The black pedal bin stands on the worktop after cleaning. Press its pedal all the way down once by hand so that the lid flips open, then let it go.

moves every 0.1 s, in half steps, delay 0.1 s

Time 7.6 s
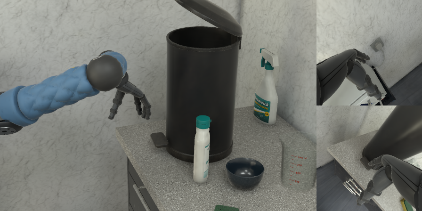C525 R473693645486599491583517553096t517487622i529606623m506607625r482607621e465622559 L319658673500600500523500403096t517513622i529394623m506393625r482393621e254627617

R488492492
hold
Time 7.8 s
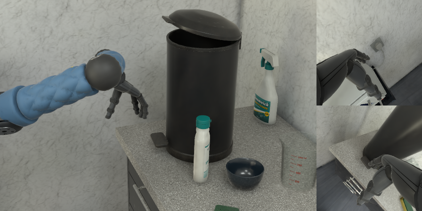C525 R471693644486599491583517553096t517487622i529606623m506607625r482607621e464621558 L319658673500600500523500403096t517513622i529394623m506393625r482393621e254627617

hold
hold
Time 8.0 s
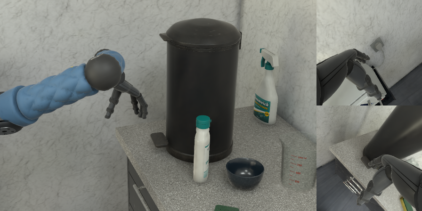C525 R471692643486598490583517553096t517487622i529606623m506607625r482607621e464621558 L319658673500600500523500403096t517513622i529394623m506393625r482393621e254627617

hold
hold
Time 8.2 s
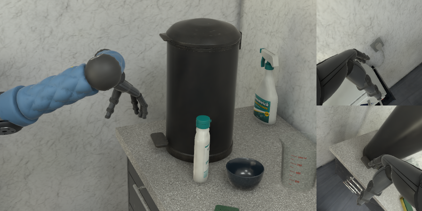C525 R471692644485598490583517553096t517487622i529606623m506607625r482607621e464621558 L319658673500600500522500403096t517513622i529394623m506393625r482393621e254627617

hold
hold
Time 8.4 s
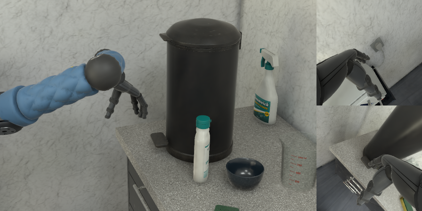C525 R471692644485598490583517553096t517487622i529606623m506607625r482607621e464621558 L319658673500600500522500403096t517513622i529394623m506393625r482393621e254627617

hold
hold
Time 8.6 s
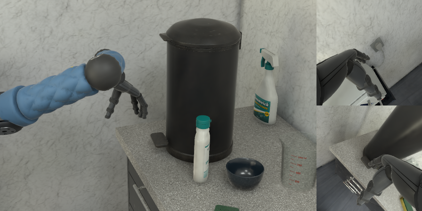C525 R471693644485598490583517553096t517487622i529606623m506607625r482607621e464621558 L319658673500600500522500403096t517513622i529394623m506393625r482393621e254627617

done
